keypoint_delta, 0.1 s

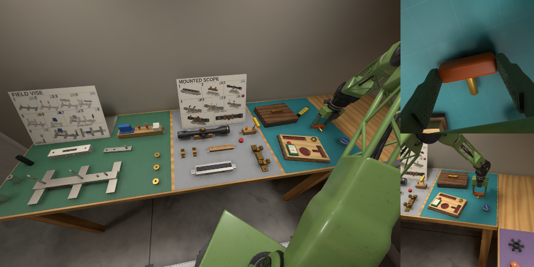R 759 659 635, 0 100 0, 100 0 9, 75. Base. Camera 680, 0 76 65, 100 0 0

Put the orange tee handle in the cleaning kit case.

R500495500511501501489501499 B500500500
